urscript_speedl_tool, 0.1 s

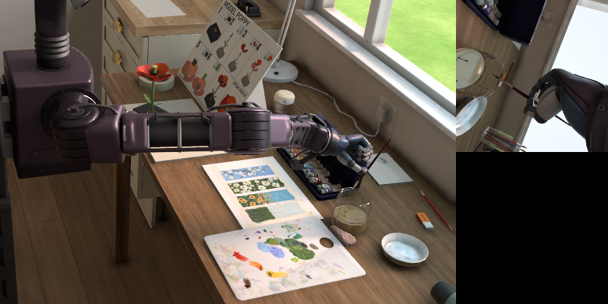R 410 828 1359, 78 47 -42, 47 0 88, 0, tips 15 31 90, 16 44 91, 6 37 58, -8 35 51, -18 34 46. Base. Camera 992, 5 51 86, 100 -10 0

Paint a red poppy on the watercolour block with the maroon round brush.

speedl(in_tool([0.134, 0.000, 0.078, 0.00, 0.00, 0.00]), a=5)
rq_move(253)
set_thumb([0.000, 0.000, 0.000])
set_index([0.000, 0.000, 0.000])
set_middle([0.000, 0.000, 0.000])
set_ring([0.000, 0.000, 0.000])
set_little([0.000, 0.000, 0.000])
set_base([0.000, 0.000, 0.00])
